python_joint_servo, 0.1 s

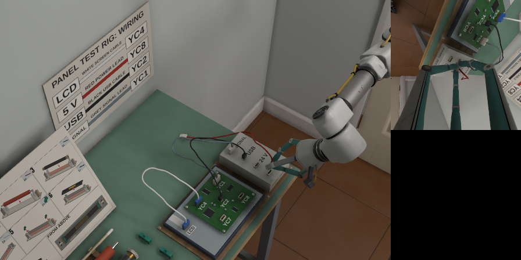R joints 53 59 -80 141 -155 90 -91, 411 -192 102, 58 -9 -81, 80 -13 59, 7, tips 0 -1 198, 13 7 199, -13 7 199. Torso joints 479. Base. Camera 172 761 1437, 29 -56 -78, -89 -46 0
arm.servo_j([0.929, 1.030, -1.392, 2.464, -2.702, 1.578, -1.587])
arm.gripper.move(0.007)
arm.move_thumb(0.000, -0.001, 0.198)
arm.move_index(0.013, 0.007, 0.199)
arm.move_middle(-0.013, 0.007, 0.199)
torso.move(0.479)
base.move(0.000, 0.000, 0.000)

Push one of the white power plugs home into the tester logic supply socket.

arm.servo_j([0.931, 1.041, -1.386, 2.456, -2.680, 1.553, -1.590])
arm.gripper.move(0.005)
arm.move_thumb(0.000, 0.002, 0.196)
arm.move_index(-0.012, 0.001, 0.190)
arm.move_middle(0.012, 0.002, 0.189)
